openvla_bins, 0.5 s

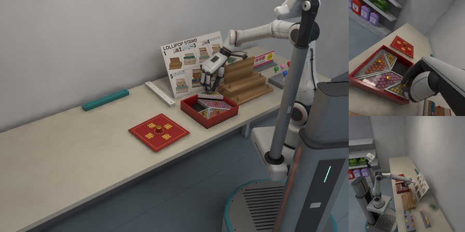R 202 -149 1844, -3 82 57, -87 26 -42, 4, tips 21 53 176, 33 79 178, 8 78 177, -14 61 80, -31 59 72. Base. Camera 1045, 1 -81 -58

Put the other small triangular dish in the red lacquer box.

128 142 140 128 128 128 0 128 128 128 128 128 128 128 128 128 128 128 128 128 128 128 128 128 128
